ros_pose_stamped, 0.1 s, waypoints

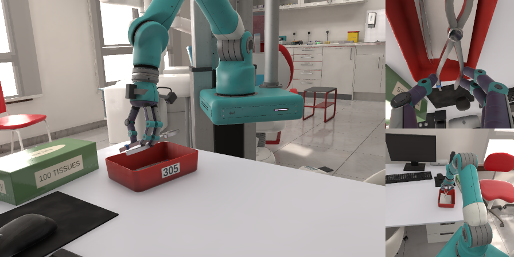R 453 -312 93, 25 -14 -96, 77 63 10, 33, tips 0 -25 122, 10 25 123, -10 20 122. Camera 1170 -277 293, -96 11 -25, 12 99 -4
pose: {position: {x: 0.4528, y: -0.3119, z: 0.0929}, orientation: {x: 0.428, y: 0.892, z: -0.010, w: 0.145}}
gripper: {position: 0.0330}
thumb: {thumb_x: 0.0000, thumb_y: -0.0246, thumb_z: 0.1216}
index: {index_x: 0.0097, index_y: 0.0253, index_z: 0.1233}
middle: {middle_x: -0.0097, middle_y: 0.0203, middle_z: 0.1223}

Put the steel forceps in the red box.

pose: {position: {x: 0.4525, y: -0.3101, z: 0.0603}, orientation: {x: 0.428, y: 0.892, z: -0.011, w: 0.144}}
gripper: {position: 0.0185}
thumb: {thumb_x: 0.0000, thumb_y: -0.0035, thumb_z: 0.1143}
index: {index_x: 0.0097, index_y: 0.0049, index_z: 0.1171}
middle: {middle_x: -0.0097, middle_y: 0.0067, middle_z: 0.1177}
